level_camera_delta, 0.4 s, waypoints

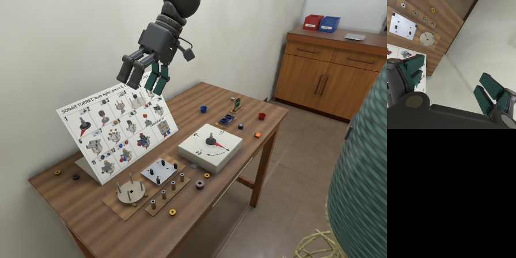R -130 247 503, -45 80 -39, -27 -54 -79, 112. Base. Camera 648, 0 59 81, 100 0 0

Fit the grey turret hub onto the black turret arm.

R451525465495522527500 B500500500
